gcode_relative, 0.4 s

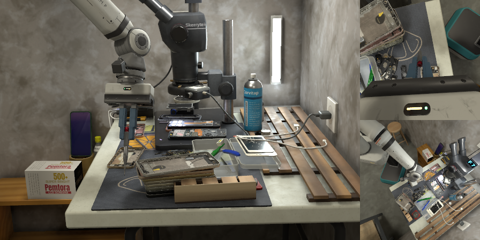R 295 509 97, 24 -34 -91, -79 -61 2, 10. Camera 1230 -196 450, -70 66 -27, 69 72 -4

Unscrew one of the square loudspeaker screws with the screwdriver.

G91 G1 X20.8 Y-26.2 Z3.3 A16.5 B11.9 C1.5 S9.4
